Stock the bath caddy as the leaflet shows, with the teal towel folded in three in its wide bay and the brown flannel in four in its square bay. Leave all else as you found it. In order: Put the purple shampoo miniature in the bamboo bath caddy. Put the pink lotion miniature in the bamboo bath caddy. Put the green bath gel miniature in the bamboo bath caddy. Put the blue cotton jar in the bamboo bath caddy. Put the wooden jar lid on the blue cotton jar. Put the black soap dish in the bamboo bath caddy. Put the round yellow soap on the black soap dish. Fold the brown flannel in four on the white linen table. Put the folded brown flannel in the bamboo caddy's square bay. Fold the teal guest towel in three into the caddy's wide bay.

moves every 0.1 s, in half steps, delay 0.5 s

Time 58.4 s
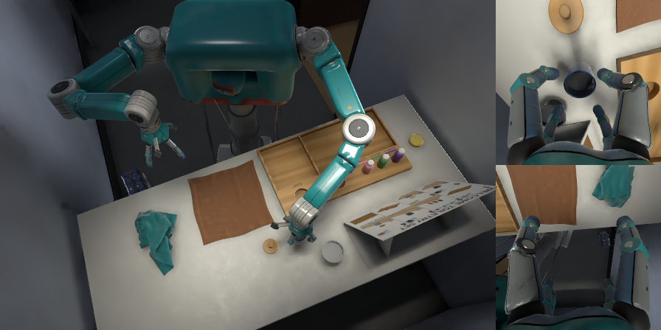C565 R417751382500600500412500547126t500427623i572500623m500572623r428500623e351718407 L525819331500600500422500563073t500543623i544500623m500457623r457500623e567742385

L499534504
L500520503
L499508502
hold
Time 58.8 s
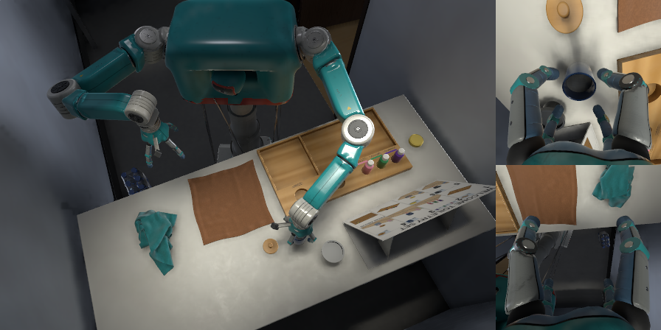C565 R417751382500600500412500547126t500427623i572500623m500572623r428500623e351718407 L526823331500600500422500563073t500543623i544500623m500457623r457500623e566745385

hold
Lt500495500i495500500m500505500r505500500
hold
Lt500495500i495500500m500505500r505500500
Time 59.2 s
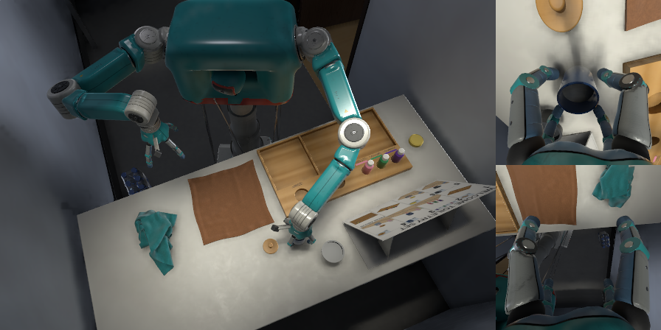C565 R417751382500600500412500547126t500427623i572500623m500572623r428500623e351718407 L526829331500600500422500563073t500543623i544500623m500457623r457500623e565748385

Lt500495500i495500500m500505500r505500500
L502502501t500495500i495500500m500505500r505500500
Lt500495500i495500500m500505500r505500500
Lt500495500i495500500m500505500r505500500
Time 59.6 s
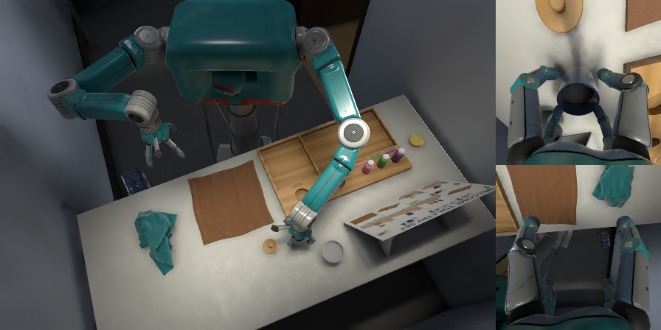C565 R417751382500600500412500547126t500427623i572500623m500572623r428500623e351718407 L526829331500600500422500563072t500542623i543500623m500457623r458500623e565748385

Lt500495500i495500500m500505500r505500500
Lt500501500i495500500m500501500r505500500
Lt500497499i496500499m500505499r504500499
Lt500489497i486500496m500516495r514500496
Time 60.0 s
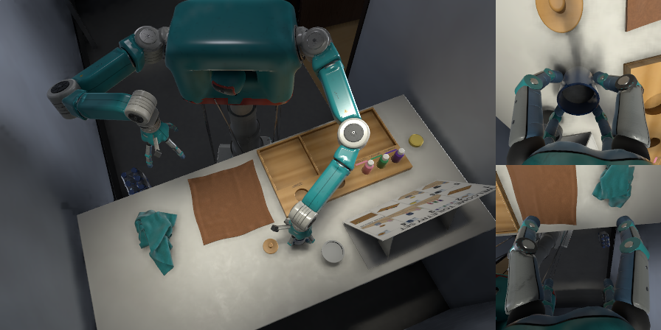C565 R417751382500600500412500547126t500427623i572500623m500572623r428500623e351718407 L526829331500600500422500563057t500535623i536500623m500464623r464500623e565748385

Lt500482494i477500491m500525490r524500491
Lt500480493i474500489m500527489r527500489
hold
hold
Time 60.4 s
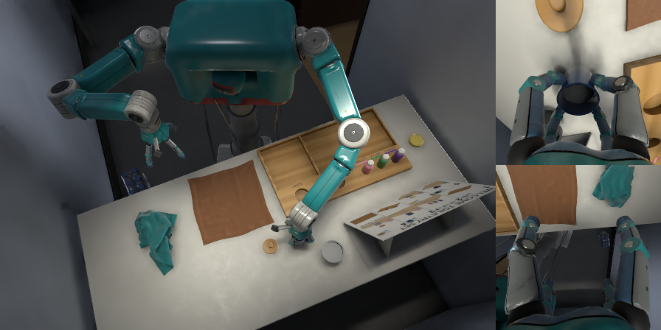C565 R417751382500600500412500547126t500427623i572500623m500572623r428500623e352718407 L526829331500600500422500563054t500533623i533500623m500466624r467500623e565748385

L500484503
L504468508
L517458524
L532458543
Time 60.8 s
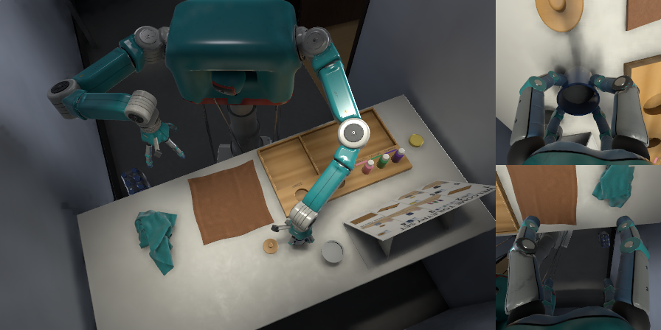C565 R417751382500600500412500547126t500427623i572500623m500572623r428500623e352718407 L526829331500600500422500563050t500531623i531500623m500468623r469500623e565748385

L547468563
L557482576
L562496583
L562500583503500500500
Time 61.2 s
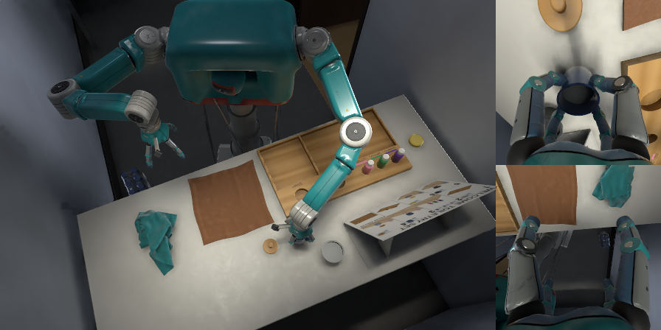C565 R417751382500600500412500547126t500427623i572500623m500572623r428500623e352718407 L526825332500600500422500563050t500531623i531500623m500468623r469500623e567746386

L561502584
L562502583502500501500
L562502583
L562502583
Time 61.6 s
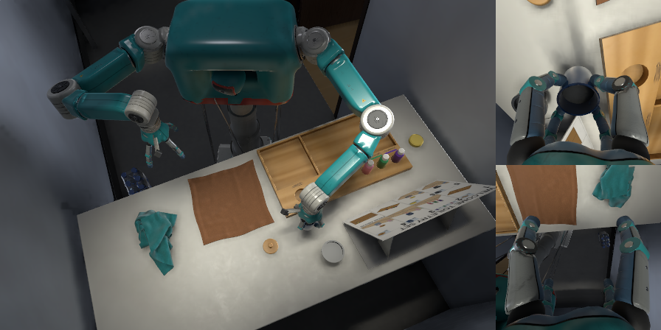C565 R417751382500600500412500547126t500427623i572500623m500572623r428500623e352718407 L537818346500600499422501563050t500531623i531500623m500468623r469500623e588738395

L561502581
L556502575
L544502558
L529502538
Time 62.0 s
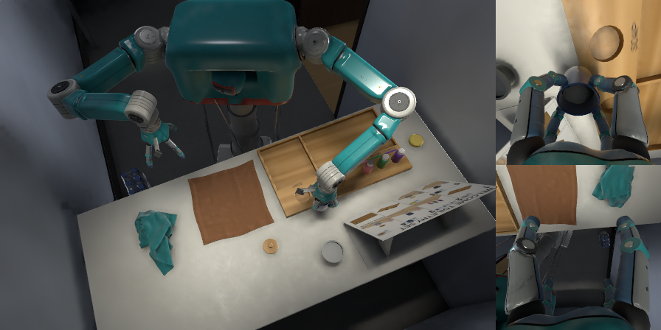C565 R417751382500600500412500547126t500427623i572500623m500572623r428500623e352718407 L549818362500600500422500563050t500531623i531500623m500468623r469500623e599735405

L512502520
hold
hold
L500500500500498500500
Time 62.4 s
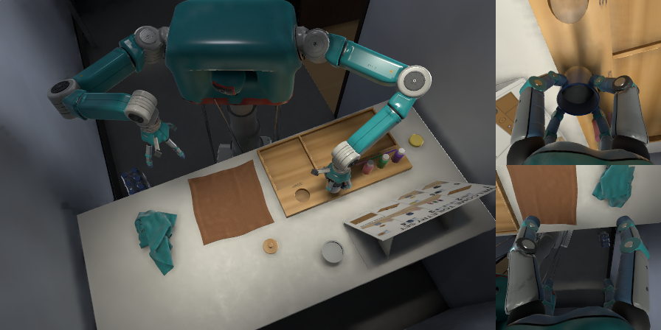C565 R417751382500600500412500547126t500427623i572500623m500572623r428500623e352718406 L564818381500600500423500563050t500531623i531500623m500468623r469500623e612727423

hold
hold
hold
hold
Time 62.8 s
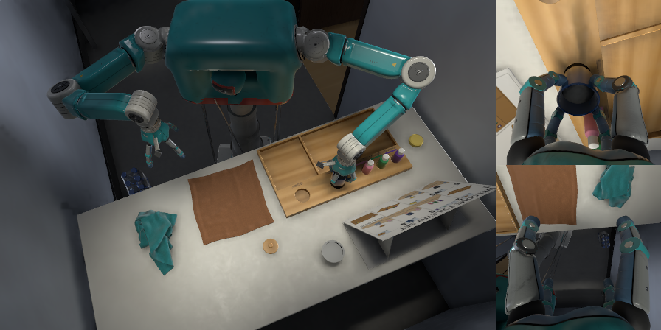C565 R417751382500600500412500547126t500427623i572500623m500572623r428500623e352718406 L566818384500600500423500563050t500531623i531500623m500468623r469500623e613727425

L500502500
hold
hold
hold
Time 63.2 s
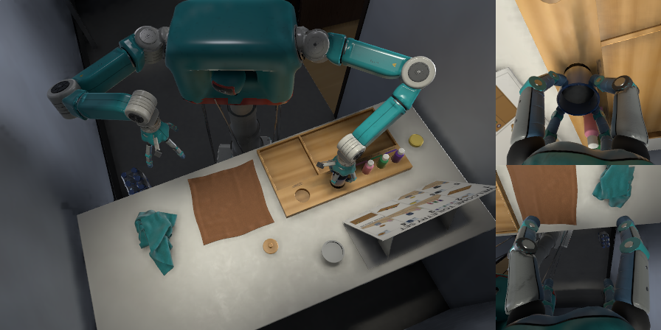C565 R417751382500600500412500547126t500427623i572500623m500572623r428500623e352718407 L566818384500600500422500563050t500531623i531500623m500468623r469500623e613727425

L500504503
L500508503
L500510503
L500512503
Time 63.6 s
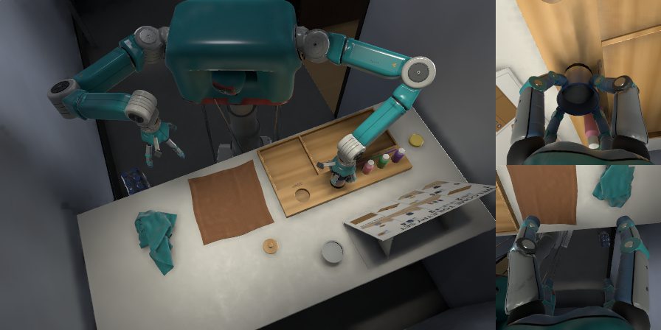C565 R417751382500600500412500547126t500427623i572500623m500572623r428500623e352718407 L566818384500600500422500563050t500531623i531500623m500468623r469500623e613727425

L502512501
L502512501
L500512503
L499510502
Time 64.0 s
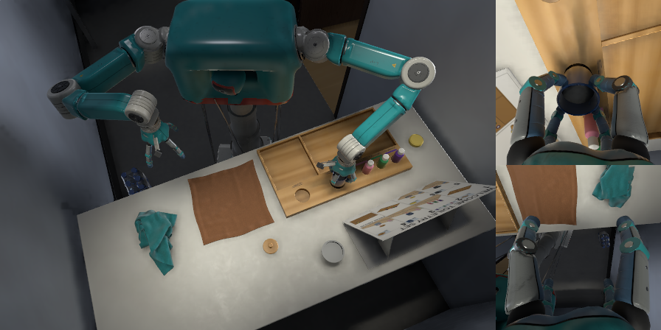C565 R417751382500600500412500547126t500427623i572500623m500572623r428500623e352718407 L566819384500600500422500563050t500531623i531500623m500468623r469500623e613727424

L500510500
L502512501
L500512503
L499512502
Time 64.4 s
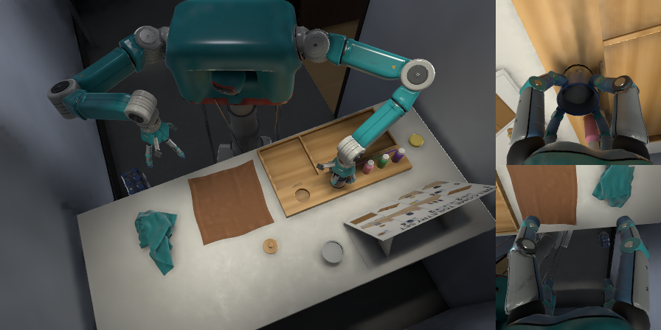C565 R417751382500600500412500547126t500427623i572500623m500572623r428500623e352718407 L567821384500600500422500563050t500531623i531500623m500468623r469500623e612728424

L499510502
L500510500
L500512500
L500512503
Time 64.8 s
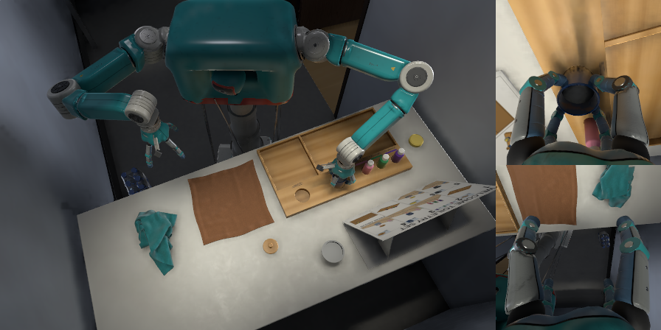C565 R417751382500600500412500547126t500427623i572500623m500572623r428500623e352718407 L567824384500600500422500563050t500531623i531500623m500468623r469500623e612730423

L500500503
hold
L500502500
hold
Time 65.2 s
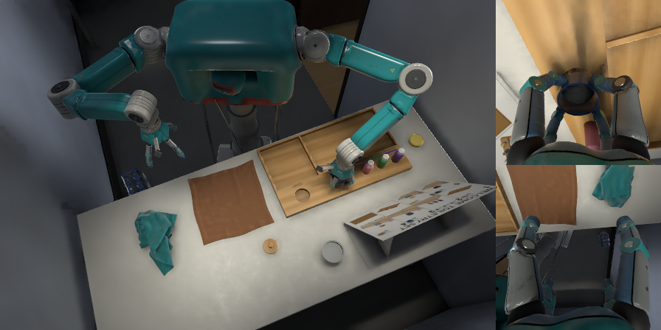C565 R417751382500600500412500547126t500427623i572500623m500572623r428500623e352718407 L567826384500600500422500563050t500531623i531500623m500468623r469500623e612731423

hold
hold
Lt500484494i479501492m500522492r523501491
Lt500493498i491500498m500510498r510500497
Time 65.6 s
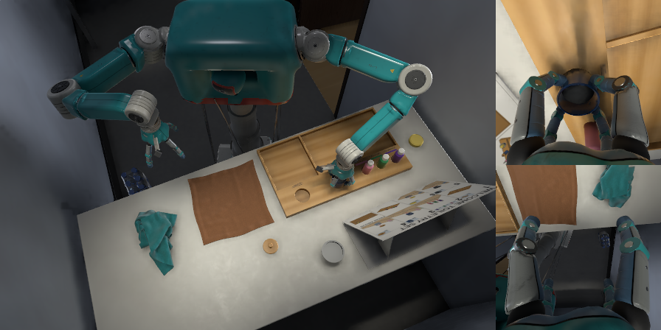C565 R417751382500600500412500547126t500427623i572500623m500572623r428500623e352718407 L567826384500600500422500563049t500531623i531500622m500468623r469500623e612732423

Lt500501500i501500500m500499500r499500500
Lt500502500i502500500m500498500r498500500
Lt500503500i503500500m500497500r497500500
Lt500503500i503500500m500497500r497500500
Lt500507500i507500500m500493500r492500500
Lm500494500r493500500
Lr495500500
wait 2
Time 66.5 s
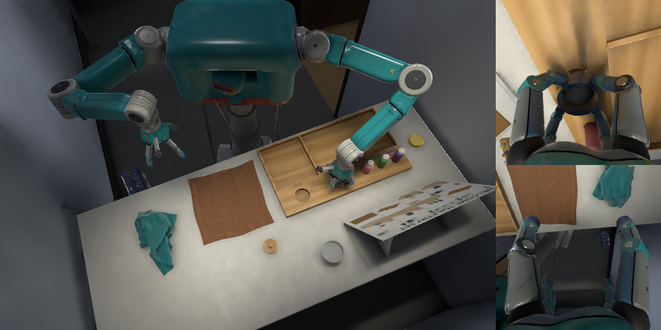C565 R417751382500600500412500547126t500427623i572500623m500572623r428500623e352718407 L567826384500600500422500563056t500534623i534500623m500465623r466500623e612732423

hold
L499484502
L496462499
L483446486
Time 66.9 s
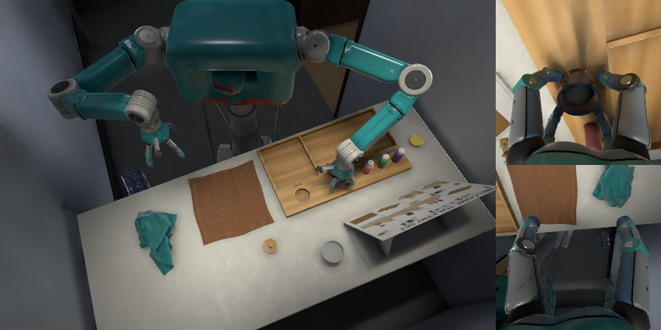C565 R417751382500600500412500547126t500427623i572500623m500572623r428500623e352718407 L567826384500600500422500563068t500541623i540500623m500459623r459500623e612732423

L467442471
L446456452
L429474436
L422488428497502500500
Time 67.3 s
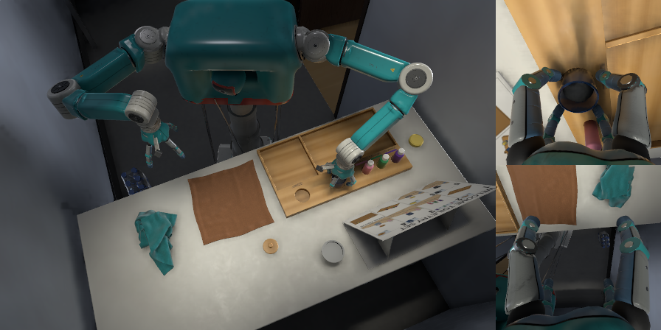C565 R417751382500600500412500547126t500427623i572500623m500572623r428500623e352718407 L566823384500600500422500563068t500541623i540500623m500459623r459500623e612731423

L420496427
L419500428497500500500
L418502427e426518429
L419502425497500500500
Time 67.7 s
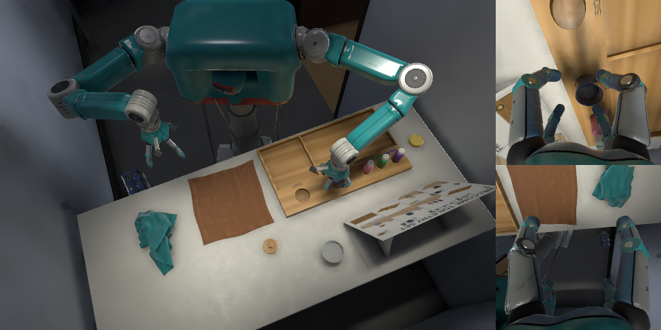C565 R417751383500600500412500547126t500427623i572500623m500572623r428500623e352718407 L557813376500600500422500563068t500541623i540500623m500459623r459500623e610728419

L420500427
L421506429497500500500
L422514431494500501500
L425528430
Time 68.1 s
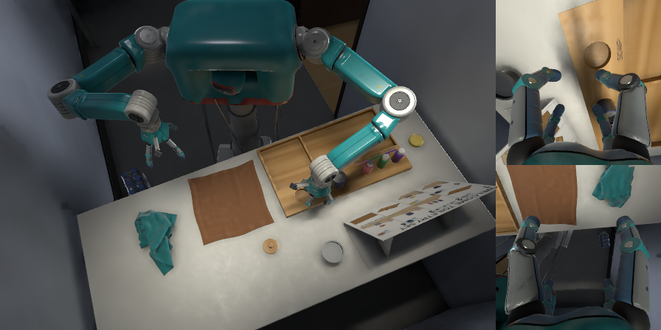C565 R417751382500600500412500547126t500427623i572500623m500572623r428500623e352718407 L537812357499600499422500563068t500541623i540500623m500459623r459500623e593735399

L427540432
L429548436496502499500
L433546439494502501500
L449536452
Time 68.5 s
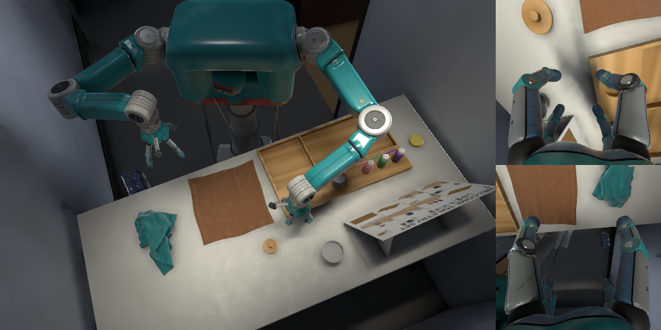C565 R417751382500600500412500547126t500427623i572500623m500572623r428500623e352718407 L519813341499600497422501563068t500541623i540500623m500459623r459500623e573740387

L466526468
L484514485497500500500
hold
L501500498497500500500
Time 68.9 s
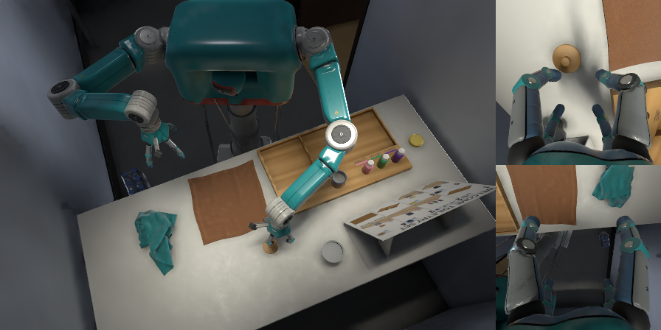C565 R417751382500600500412500547126t500427623i572500623m500572623r428500623e352718407 L504823327499600496422501563068t500541623i540500623m500459623r459500623e548747382

L502502501
hold
hold
L502512504t500496500i496500500m500504500r504500500
